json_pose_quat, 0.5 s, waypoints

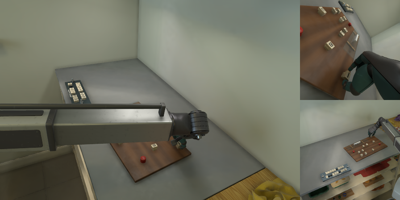R 772 -321 37, 23 -7 -97, 29 96 0, 14, tips 16 24 122, 15 71 123, 6 36 87, -9 31 78, -18 32 70. Base. Camera 216 -673 654, 60 59 -54, 72 -69 6
{"arm": {"position": [0.772, -0.321, 0.037], "rotation": [0.117, 0.148, 0.982, -0.018], "gripper": 0.014, "thumb": [0.016, 0.024, 0.122], "index": [0.015, 0.071, 0.123], "middle": [0.006, 0.036, 0.087], "ring": [-0.009, 0.031, 0.078], "little": [-0.018, 0.032, 0.070]}, "base": [0.000, 0.000, 0.000]}

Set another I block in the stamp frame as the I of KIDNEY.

{"arm": {"position": [0.773, -0.321, 0.037], "gripper": 0.005, "thumb": [0.015, 0.031, 0.122], "index": [0.015, 0.065, 0.123], "ring": [-0.009, 0.031, 0.077], "little": [-0.018, 0.032, 0.071]}}
